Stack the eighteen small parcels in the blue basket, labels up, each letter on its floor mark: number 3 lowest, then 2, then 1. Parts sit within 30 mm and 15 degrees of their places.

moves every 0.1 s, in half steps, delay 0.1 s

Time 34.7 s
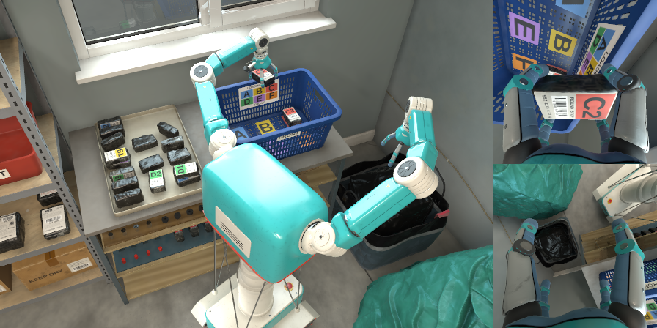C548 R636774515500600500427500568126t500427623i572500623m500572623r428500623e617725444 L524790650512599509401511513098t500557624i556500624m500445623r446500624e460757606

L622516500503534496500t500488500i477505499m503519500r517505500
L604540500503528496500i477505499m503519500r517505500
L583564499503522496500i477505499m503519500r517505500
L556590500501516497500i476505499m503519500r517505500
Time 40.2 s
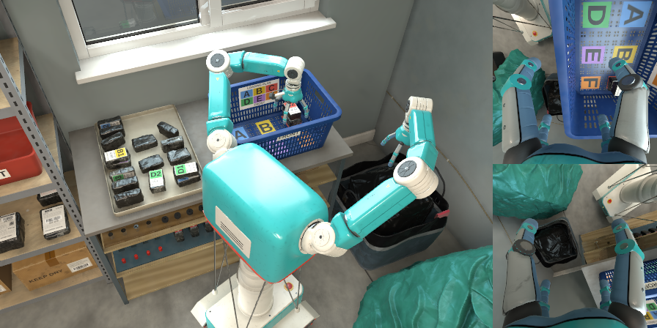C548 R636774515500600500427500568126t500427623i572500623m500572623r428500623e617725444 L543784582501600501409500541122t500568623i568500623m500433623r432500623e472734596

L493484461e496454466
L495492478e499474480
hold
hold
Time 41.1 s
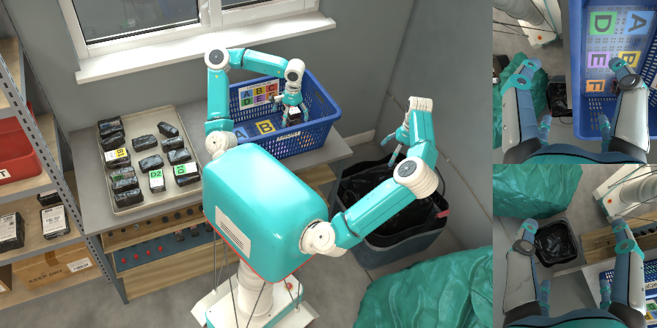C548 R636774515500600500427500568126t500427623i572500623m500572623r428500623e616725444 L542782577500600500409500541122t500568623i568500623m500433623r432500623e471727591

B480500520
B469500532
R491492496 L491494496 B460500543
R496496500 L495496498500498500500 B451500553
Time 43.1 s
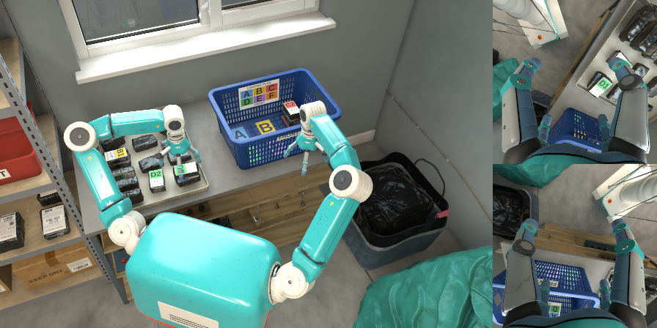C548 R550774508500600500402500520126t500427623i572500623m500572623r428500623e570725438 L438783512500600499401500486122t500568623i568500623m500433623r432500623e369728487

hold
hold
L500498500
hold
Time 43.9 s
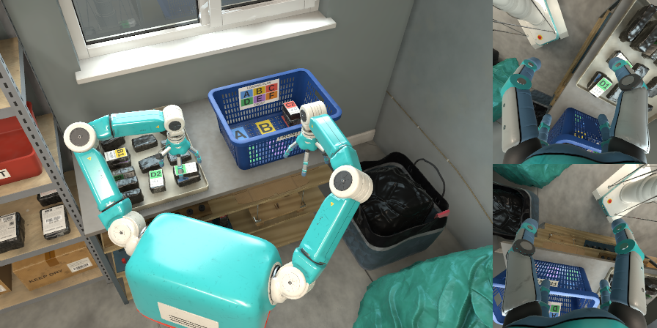C548 R549774509500600500402500519126t500427623i572500623m500572623r428500623e570725440 L437782512500600500401500485122t500568623i568500623m500433623r432500623e369728487

B515501522
L498498501 B522502530
R498500505 B529502536
B536503541
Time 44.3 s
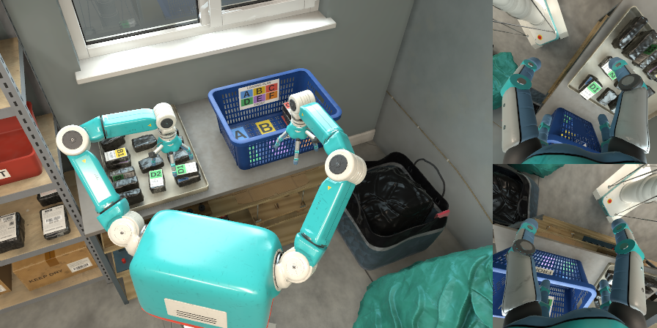C548 R538774528500600500400500507126t500427623i572500623m500572623r428500623e568725462 L427782517500600500404500473122t500568623i568500623m500433623r432500623e363728484

B541505548
L498498501 B544506553
B546508554
L499498498 B548510555
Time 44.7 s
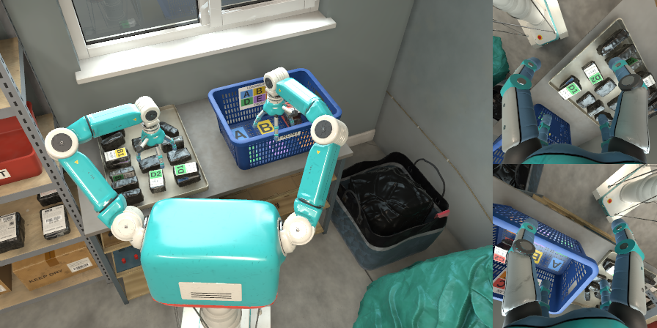C548 R516774560500600500401500485126t500427623i572500623m500572623r428500623e559725501 L410782525500600500412500453122t500568623i568500623m500433623r432500623e354728479

B548512554
B546513553
B544515548
B540517541
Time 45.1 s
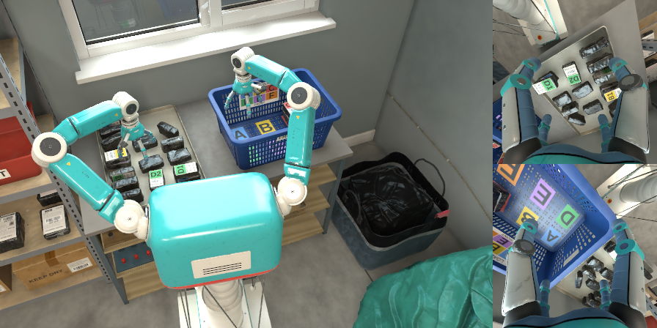C548 R487774589500600500407500464126t500427623i572500623m500572623r428500623e541725541 L390782531500600500424500435122t500568623i568500623m500433623r432500623e346728474

B535519535
B529520526
B522522515
B515523503
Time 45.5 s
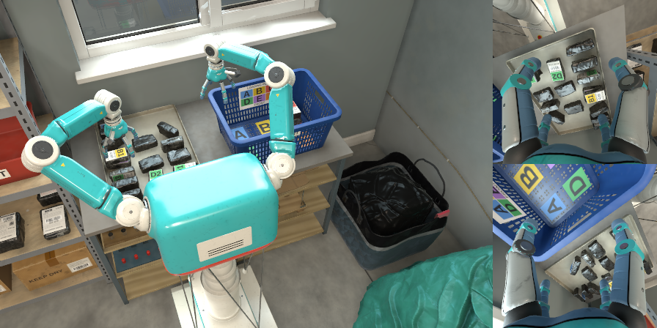C548 R463774605500600500413500450126t500427623i572500623m500572623r428500623e525725566 L377783534500600499435500424122t500568623i568500623m500433623r432500623e342728470

R503494494 L503496496 B507525492
hold
R507496496
R503498496
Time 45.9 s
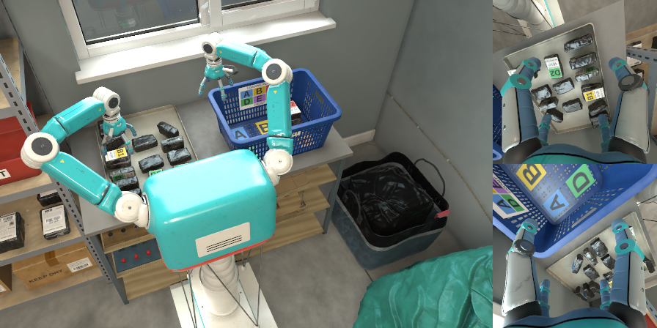C548 R466774606499600500412499452126t500427623i572500623m500572623r428500623e527725566 L378782537500600500433500426122t500568623i568500623m500433623r432500623e341728475

hold
L500498500
hold
hold
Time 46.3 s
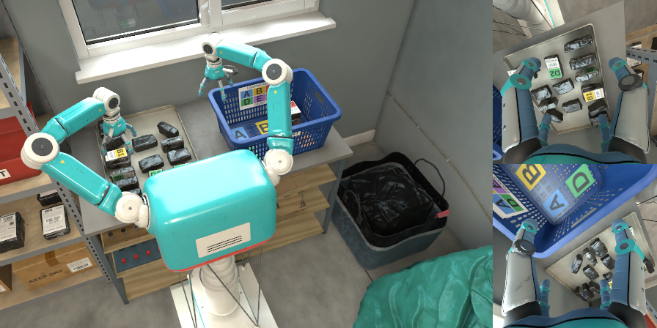C548 R465774606500600500413500451126t500427623i572500623m500572623r428500623e526725566 L377783536500600499434500425122t500568623i568500623m500433623r432500623e341728473

hold
R500498500
hold
R501496497 L506500499500504500500t500505500i505500500m500495500r495500500 B500500500
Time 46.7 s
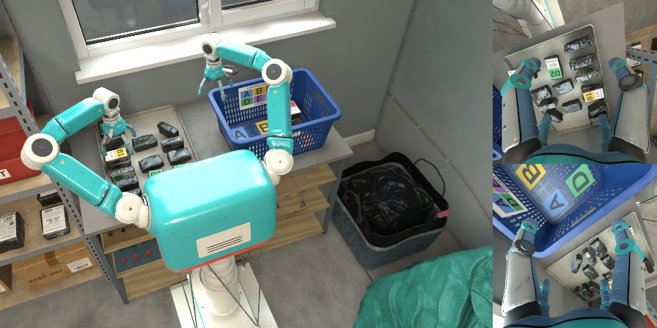C548 R465774606500600500413500451126t500427623i572500623m500572623r428500623e526725566 L377783536500600500434500425122t500568623i568500623m500433623r432500623e341728473

L520502503500514500500
L539510509500528500500
L563522517500546500500
L582534523500560500500
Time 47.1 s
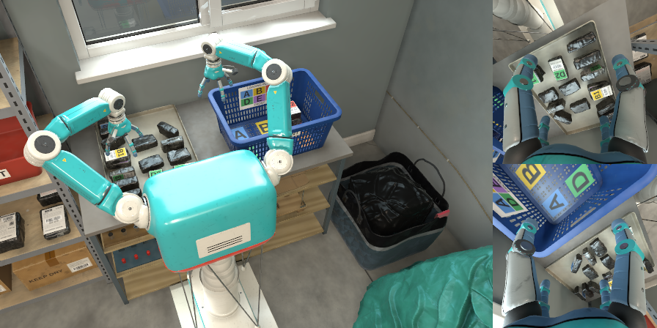C548 R465774606500600500413500451126t500427623i572500623m500572623r428500623e526725566 L385786538500600499420500441126t500573623i573500623m500427623r427500623e344727479

L594546528500570500500
L599556530502572499500
L599560530502572499500
L595564527500570500500e556520586
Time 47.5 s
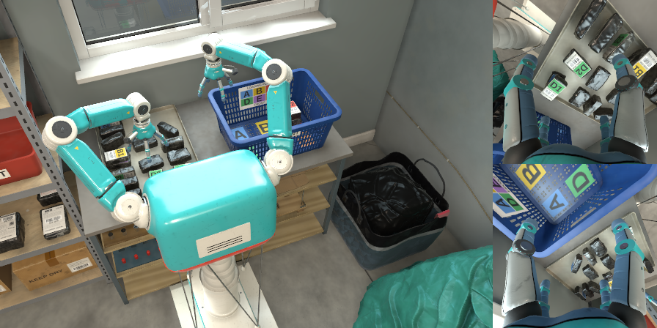C548 R465774606500600500413500451126t500427623i572500623m500572623r428500623e526725566 L406798545500600500400499490126t500573623i573500623m500427623r427500623e353729498

L593568526499568498500
L587568524499564498500
L576566521502556499500
L560554516502544499500
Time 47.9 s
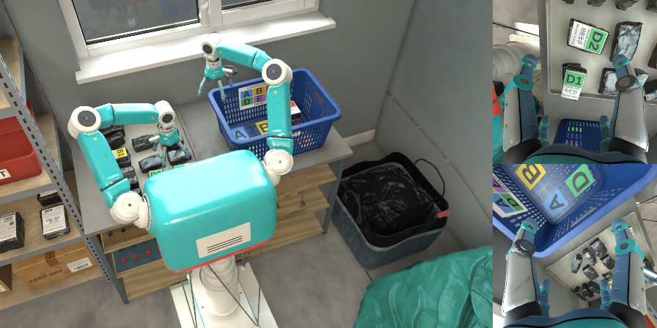C548 R465774606500600500413500451126t500427623i572500623m500572623r428500623e526725566 L425813551500600500407500538126t500573623i573500623m500427623r427500623e366737515

L540538511502530499500
L521520505502516499500
L509508500500506500500
hold
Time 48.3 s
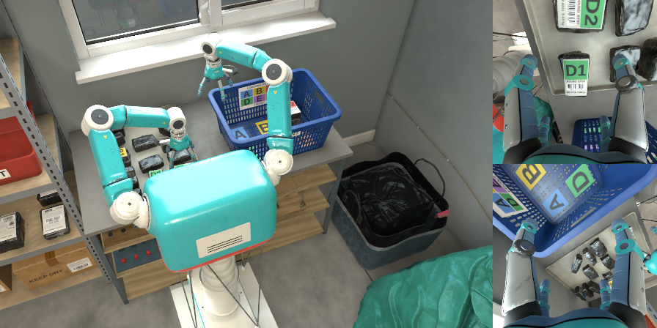C548 R465774606500600500413500451126t500427623i572500623m500572623r428500623e526725566 L431819552500600500414500551126t500573623i573500623m500427623r427500623e371741521

hold
hold
L502512499
L505530502
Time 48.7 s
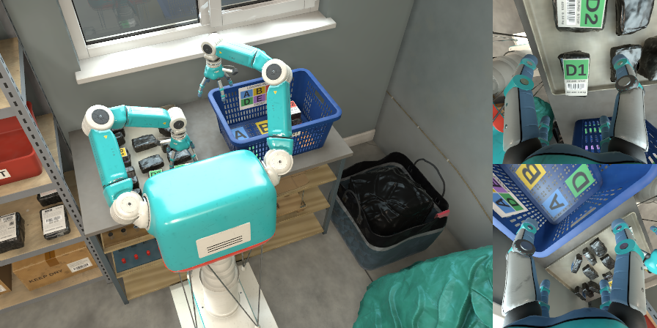C548 R465774606500600500413500451126t500427623i572500623m500572623r428500623e526725566 L431820552500600500414500551126t500573623i573500623m500427623r427500623e371741521

L506554503500498500500
L507570505502496499500
L506570503
L504558500
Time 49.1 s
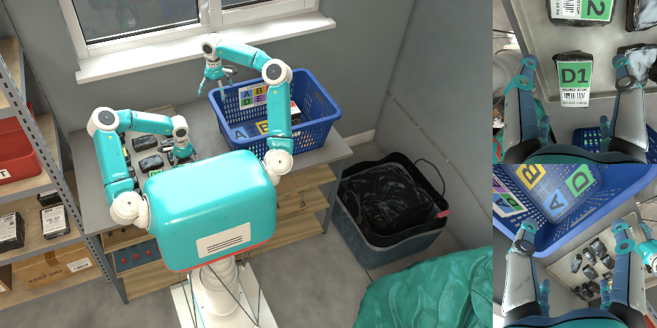C548 R465774606500600500413500451126t500427623i572500623m500572623r428500623e526725566 L432835554500600500413500550126t500573623i573500623m500427623r427500623e374748526

L504540498
L502522499
L502508499
hold
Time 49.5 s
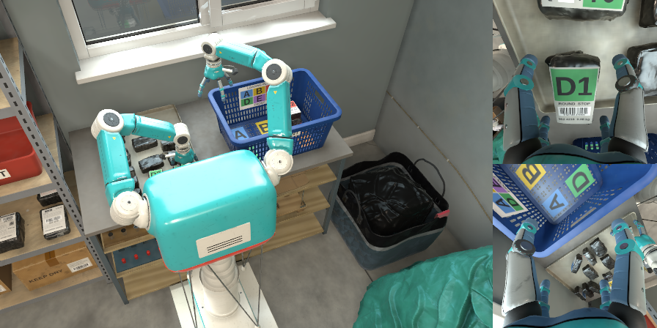C548 R465774606500600500413500451126t500427623i572500623m500572623r428500623e526725566 L433841554500600501413500550126t500573623i573500623m500427623r427500623e375752528

L499498498
hold
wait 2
R501498497t500502501i497500501m500497501r503500501 L501498497t500491500i491500500m500509500r508500500
Rt500507502i490500503m500490503r510500503 Lt500487500i487500500m500513500r512500500
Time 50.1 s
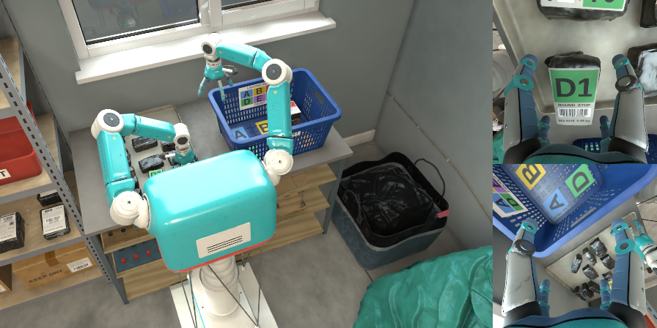C548 R465774606500600500413500451126t500427623i572500623m500572623r428500623e526725566 L433841554500600501413500550126t500573623i573500623m500428623r428500623e375752528

R501498497t500502501i497500501m500497501r503500501 Lt500488500i488500500m500512500r511500500
Rt500507502i490500503m500490503r510500503 L502498499t500491500i489500500m500511500r510500500
Rt500499499i501500499m500501499r499500499 Lt500494500i489500500m500511500r511500500
Rt500505501i492500502m500492502r508500502 Lt500495500i495500500m500505500r510500500
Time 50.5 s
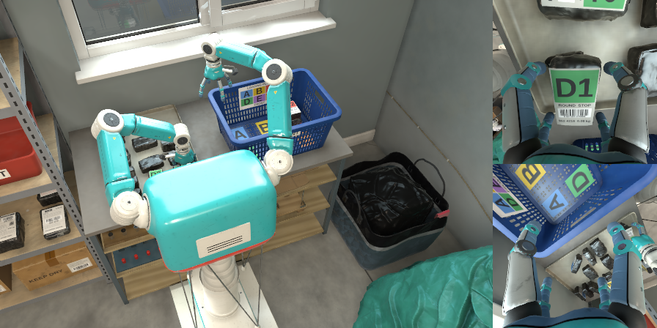C548 R465774606500600500413500451119t500433625i565500626m500565626r435500626e526725566 L433841554500600501413500550102t500558623i558500623m500443623r441500624e375752528

Rt500497498i505500497m500505497r495500497 L499498498i499500500m500499500r499500500
R498498496500498500500t500502500i497500500m500497500r503500500 Lt500501501i492500501m500508501r506500501
R494502488500488500500t500497498i506500497m500506497r494500497 L501492497t500496501i482500500m500518500r515500500
R488510477500474500500 L499484498t500490502i476500499m500525499r524500499
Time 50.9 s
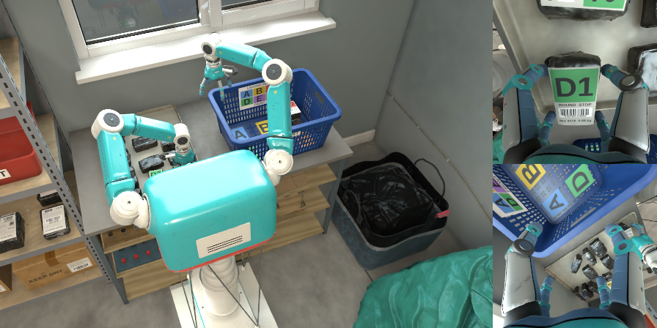C548 R464774606500600500413500450117t500434624i564500625m500564625r436500625e526725566 L433841554500600501413500550099t500557624i554500623m500445623r444500624e375752528

R476524458500452500500t500497499 L494468497500502500500t500488501i480500499m500522499r522500499
R464538440500430500500i503500499 L486454491500508500500
R456552428502416499500 L464450483500518500500
R453562423502410499500m500501500r499500500 L438452472500528500500
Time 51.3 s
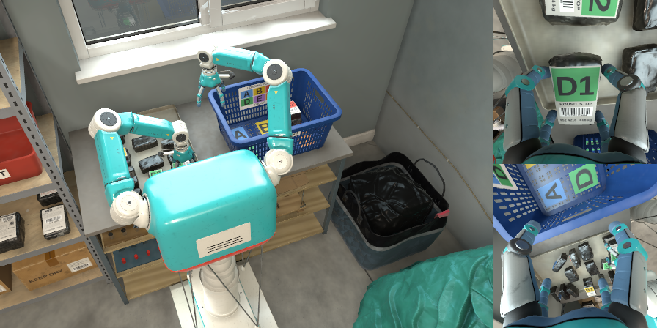C548 R458781596500600500441500419125t500431623i569500623m500569623r431500623e525727568 L430834552500600501416500554096t500557624i552500624m500447624r445500624e370747524

R451570419500408500500 L413462462500540500500i481501499r522501499
R451574419500408500500e465522516 L393474454498548501500e407486429
R451578419500408500500e456524514 L386482451498552501500
R451582419500408500500 L386482449500554500500
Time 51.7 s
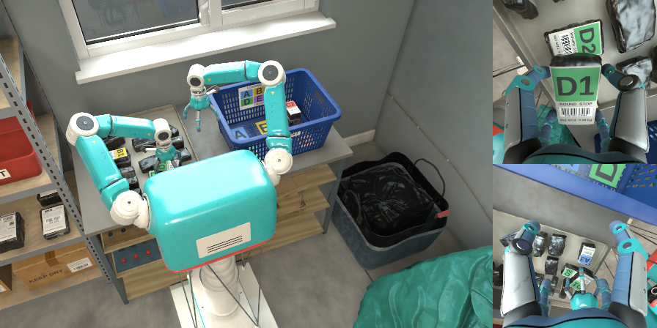C548 R448798578500600501508501400126t500431623i569500623m500569623r431500623e518732571 L410827544500600500436500577096t500557624i552500624m500447624r445500624e350744508

R452586421500410500500 L386488449500554500500i481501499m499521499r522501499
R453588423500410500500 L385492452498554501500i481501499m499521499r522501499
R458588427500416500500 L385494452499554503500i481502499m499521499r522502499
R464580435500428500500 L386496449501554502500i481502499m499521499r522502499e450514382
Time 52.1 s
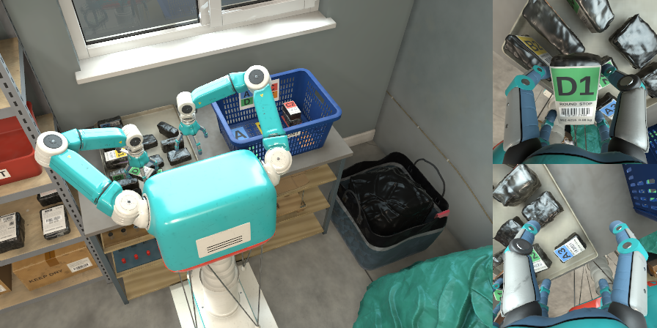C548 R437817561500600500569500428126t500431623i569500623m500569623r431500623e503742574 L384826534500600500472500596096t500557624i552500624m500447624r445500624e332748485

R474560455500448500500 L386498449500554500500i481502499m499521499r522502499
R483538473500468500500 L386498451498554501500i481502499m498521499r522502499
R494516488500484500500 L392510453498552501500i481502499m498521499r522502499
R498502496 L401526457500548500500i481502499m498521499r522502499
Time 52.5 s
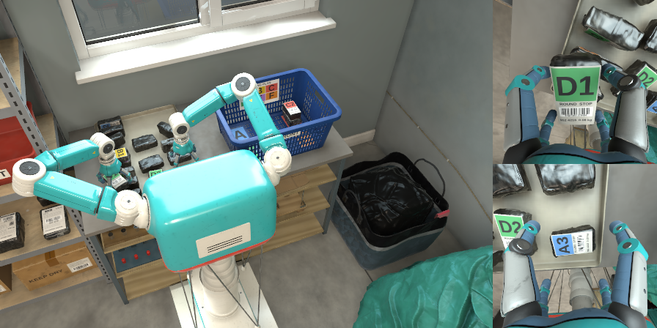C548 R432829553500600500590500456126t500431623i569500623m500569623r431500623e496748574 L359826523500600500511500599096t500557624i552500624m500447624r445500624e325753459

L418544464501540502500i481502499m498521499r522502499
L439556473501530502500i481503499m498521499r522503499
R502498499 L462550484498520501500i481503499m498521499r522503499
L482536491500510500500i481503499m498521499r522503499
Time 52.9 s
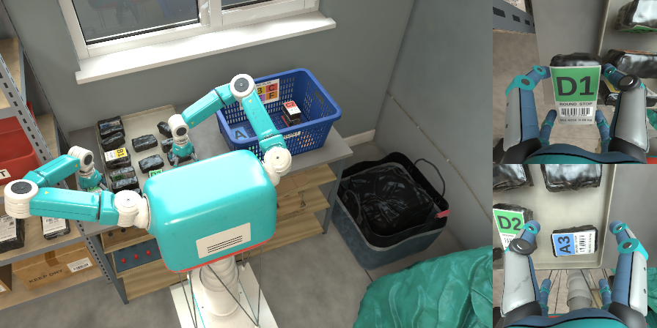C548 R432830553500600500590500457126t500431623i569500623m500569623r431500623e496748574 L343837516500600500537500593096t500557624i552500624m500447624r445500624e324758451

L494518497i481503498m498521498r522503499
Li481503498m497521498r522503499
Li481503499m497521499r522503499
Li482503499m497520499r522503499
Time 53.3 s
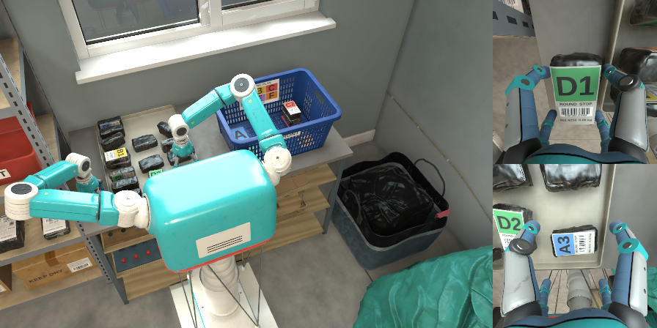C548 R432830552500600500590500457126t500431623i569500623m500569623r431500623e496748574 L341841515500600500540500592096t500557624i552500624m500447623r445500624e323759451

Li482503499m497520499r522503499
Li482504499m497520499r522504499
R501504497500498500500 L500504500500502500500i482504499m497520499r522504499
R499518494500494500500 L500518500501502502500i482504499m497520499r522504499
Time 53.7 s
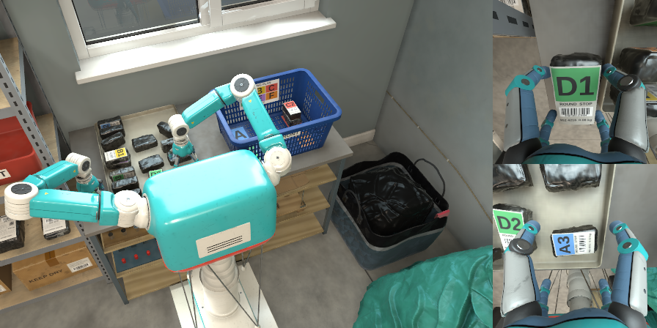C548 R432830553500600500590500457126t500431623i569500623m500569623r431500623e496748574 L341841515500600500540500592096t500557624i552500624m500447624r445500624e323759451

R500540491500490500500 L497534499i482504499m497520499r523504499
R501562488500486500500 L497542499503502501500i482504499m497520499r523504499
R501570488500486500500 L499536498i482504499m497520499r523504499e499506519
R502564490 L499522498i482504499m497520499r523504499
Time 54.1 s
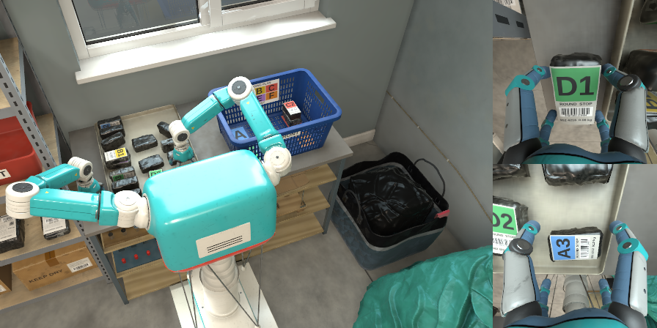C548 R432840551500600500594500465126t500431623i569500623m500569623r431500623e492755575 L341849515499600501541499591096t500557624i552500624m500447624r445500624e323761454

R503548496500496500500 L500508500i482504499m497519499r523504499
R502530499 Li482504499m497519499r523504499
R500514500 Li482504499m497519499r523504499
L501496497i482504499m497519499r523504499
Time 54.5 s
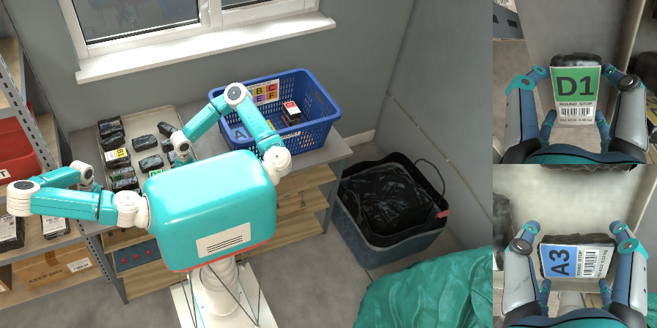C548 R432850550500600500595500467126t500431623i569500623m500569623r431500623e490760576 L340851515499600501541499591096t500557624i552500624m500447624r445500624e323761455

R501498497 Li483504499m497519499r523504499
Li483504499m496519499r523504499
Lt499488501i483505499m496519499r523505499
R500498500t500509500i491500500m500491500r509500500 Lt500494500i491502500m498510500r512502500
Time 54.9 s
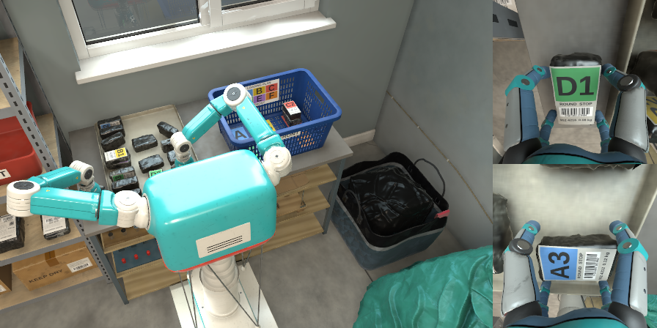C548 R432850550500600500595500467126t500431623i569500623m500569623r431500623e490760576 L340851515499600501541499591096t500557624i552500624m500447624r445500624e323761455

Rt500512500i488500500m500488500r512500500 Lt500501500i499500500m500500501r500500501
R502500499t500511500i488500500m500488500r512500500 L500494500t500502500i501500500m500499500r498500500
Rt500507500i488500500m500489500r511500500 Lt500503500i502500500m500498500r497500500
Ri499500500m500495500r501500500 L502490499t500503500i503500500m500497500r497500500
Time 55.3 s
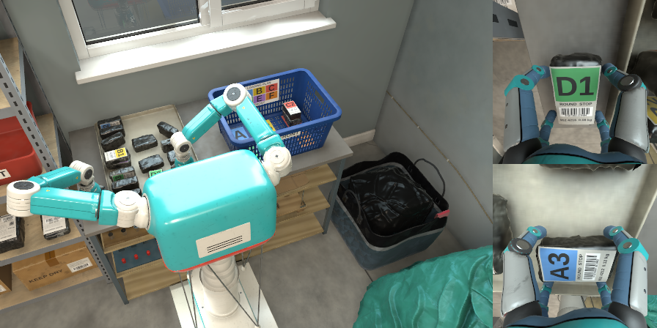C548 R432851550500600500595500467103t500442623i558500623m500558623r442500623e490761576 L340851515499600501541499591100t500559624i553500624m500445624r443500624e323761455

Rt500498501i493500501m500493501r507500501 L501484497t500507500i510500500m500491500r492500500
R499496498t500504502i484500501m500484501r516500501 L502466499500502500500t500510499i514500499m500486499r488500499
R499492498t500510502i476500500m500477500r524500500 L505444504499508498500t500507499m500490499r492500499
R500480500t500512501m500479500r521500500e503482496 L510428515501520497500t500502499i506500499
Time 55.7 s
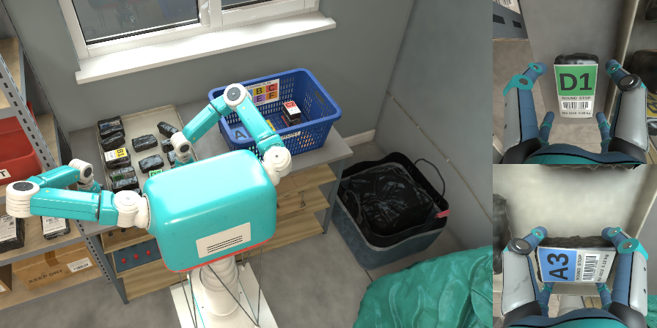C548 R432851550500600500595500467101t500441624i557500623m500556623r445500624e490760576 L341846515499600501542499591119t500567624i564500623m500435624r434500624e323759452

R503464501501502502500 L517424529502536495500i502500500m500499500
R508442507501506502500 L525434543503554494500
R516422519500514500500 L533450559505570493500
R527406534500522500500i477499500r519499500 L540462567509580491500
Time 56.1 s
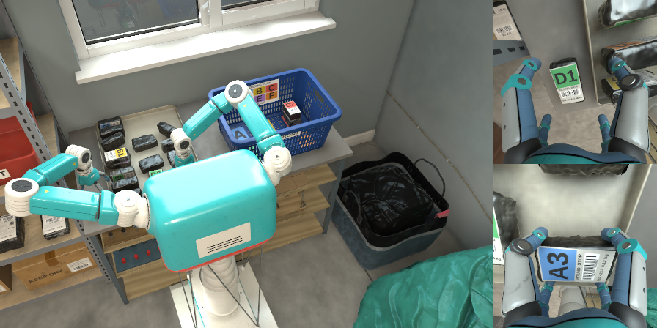C548 R433841551500600500593500464100t500442624i556500623m500555623r445500624e495752576 L345831523504600503569495572122t500567623i568500623m500432623r432500623e324756457

R537396544500528500500i477499500r519499500 L541468569511586490500e506490563
R542392550500532500500i477499500r519499500 L541472569513586491500
R543392552500534500500i477499499m501479499r520499499 L541474569516586492500
R544392554499536498500i477498499m501479499r520498499 L539480566516582492500
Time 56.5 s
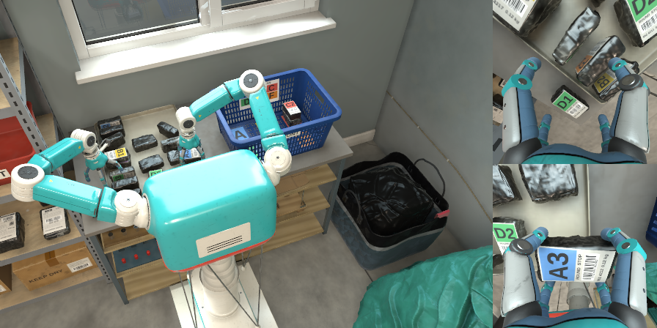C548 R441819562499600500583501445100t500442624i556500624m500555623r445500624e511741576 L354825539514599506598485516122t500567623i568500623m500432623r432500623e325755471

R544392554500538500500i477498499m501479499r520498499 L536484560517576493500
R547398556500538500500i477498499m501479499r519498499 L530488550515560494500
R553410563500542500500i477498499m501479499r519498499 L519492533512540496500e509502529
R558430573500548500500i477498500m501479500r519498500e555478485 L509496518508524498500
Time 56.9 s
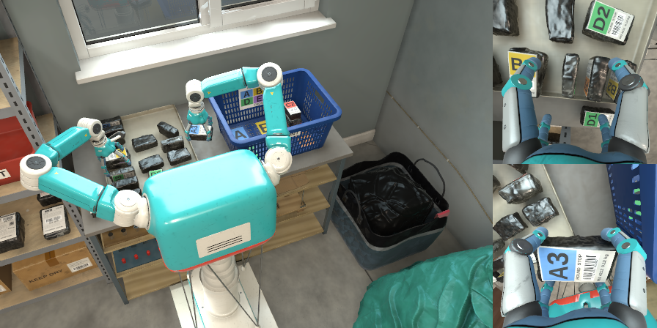C548 R451797574499600500564500423100t500442624i556500623m500555623r445500624e525733573 L361822552522597508592482465122t500567623i568500623m500432623r432500623e327757480

R566452583500554500500i477498500m501479500r519498500
R572472591500560500500i477497499m501479499r519497499 L502496499
R578490597500562500500i477497499m502479499r519497499
R579498599500562500500i477497499m502479499r519497499
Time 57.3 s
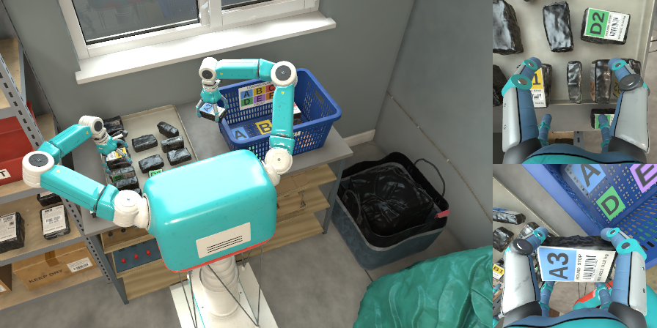C548 R466789593499600500526500403100t500442624i556500624m500555624r445500624e537733572 L362822553523597508589482458122t500567623i568500623m500432623r432500623e327756481

R578504597501564497500i477497499m502479499r519497499
R573520588501560497500i477497499m502479499r519497499
R564540579502552499500i477497499m502479499r519497499
R551566564501540502500i477496499m502479499r519496499e512528514
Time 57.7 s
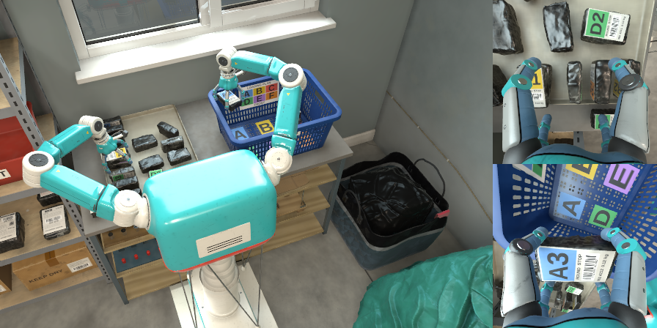C548 R482792614500600500480500402100t500442624i556500624m500555624r445500624e543738574 L362822553523597508589482458122t500567623i568500623m500432623r432500623e327756481

R534592543500528500500i477496499m502479499r519496499
R520608526502518499500i477496499m502479499r519496499
R511618512502510499500i477496499m502480499r519496499
R507616505i477496499m502480499r519496499
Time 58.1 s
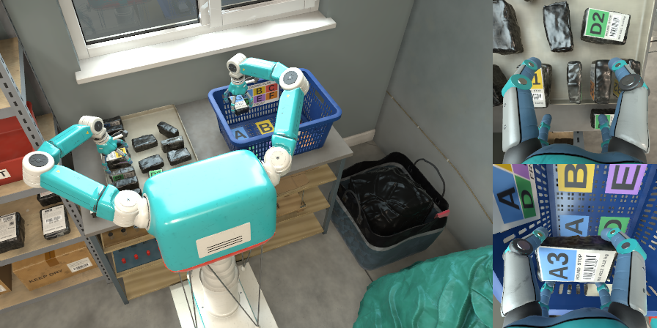C548 R488814624500600500461500408100t500442624i556500624m500555624r445500624e544747578 L362822553523597508589482458122t500567623i568500623m500432623r432500623e327756481

R504608503500502500500i477496499m502480500r519496500
R501586502i477496499m502480500r519496500
R501558502i477496499m502480500r519496500
R502530499i477496499m502480500r519496500
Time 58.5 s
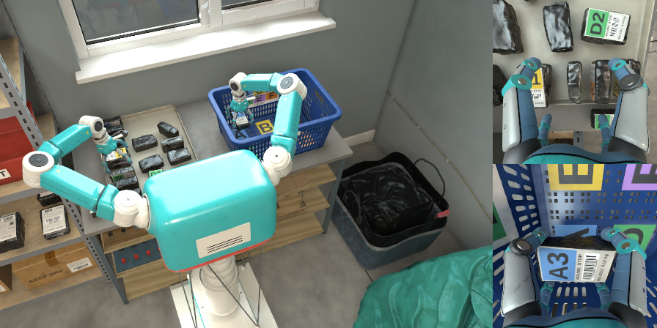C548 R489836624500600499460499408100t500442624i556500624m500555624r445500624e542756582 L362822553523597508589482458122t500567623i568500623m500432623r432500623e327756481

Ri477496499m502480500r519496500
Ri477496499m503480500r519496500
Ri477496499m503480500r519496500
Ri477495499m503480500r519495500
